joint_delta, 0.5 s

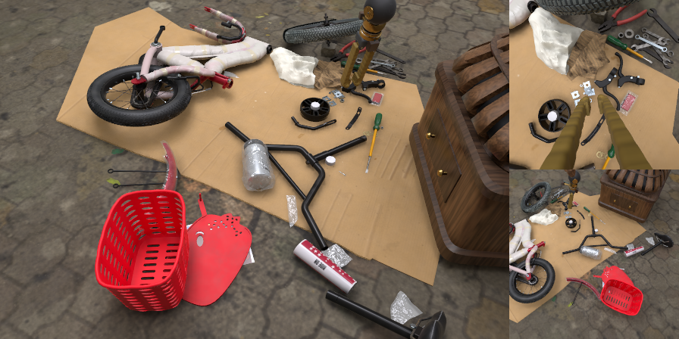R joints 42 85 113 12 -30 17, 473 -452 107, 7 -21 -98, -94 -34 0, 20. Camera 759 866 1033, 3 -67 -74, -100 -6 1

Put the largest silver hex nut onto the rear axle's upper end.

R498506495503497499500
